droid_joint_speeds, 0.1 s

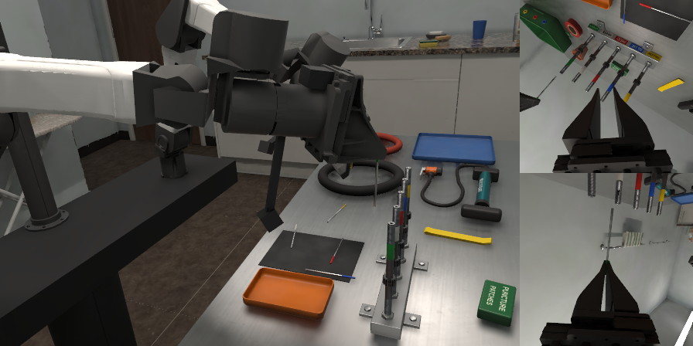R joints 24 44 54 6 70 -2, 649 25 259, 70 68 -23, -69 72 5, 2. L joints 6 18 100 9 70 35, 553 169 165, 71 -41 -57, -4 78 -62, 20. Camera 773 -459 449, -47 79 -39, 87 48 -8

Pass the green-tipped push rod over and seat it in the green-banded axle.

[-0.05, 0.00, 0.02, -0.10, 0.11, -0.11, 1.00, -0.19, 0.53, -0.63, 0.31, -0.23, 0.06, 0.73]
